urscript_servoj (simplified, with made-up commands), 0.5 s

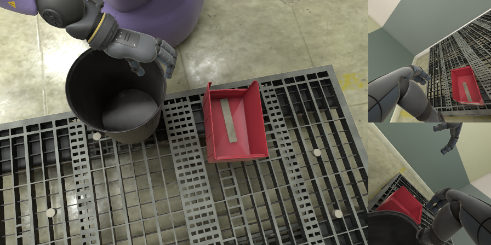R joints 2 58 -14 127 25 -23 2, 503 -273 469, 38 3 -92, 67 68 30, 48, tips 17 8 105, 26 72 106, 7 72 106. L joints 83 6 -74 118 21 -116 83, 536 -25 614, 0 0 -100, -100 0 0, 83, tips 17 11 104, 26 -92 107, 7 -92 107. Torso joints 11. Camera 707 -407 960, -15 22 -96, 64 77 7
right: servoj([0.0396, 1.0121, -0.2499, 2.2116, 0.4315, -0.4059, 0.0299])
right: rq_move(107)
right: set_thumb([0.017, 0.008, 0.105])
right: set_index([0.026, 0.072, 0.106])
right: set_middle([0.007, 0.072, 0.106])
left: servoj([1.4478, 0.1074, -1.2879, 2.0654, 0.3679, -2.0232, 1.4402])
left: rq_move(0)
left: set_thumb([0.017, 0.011, 0.104])
left: set_index([0.026, -0.092, 0.107])
left: set_middle([0.007, -0.092, 0.107])
set_torso([0.011])

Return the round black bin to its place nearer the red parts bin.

right: servoj([-0.6101, 1.1472, 0.2087, 2.1604, 0.4915, 0.0566, 0.1179])
right: rq_move(106)
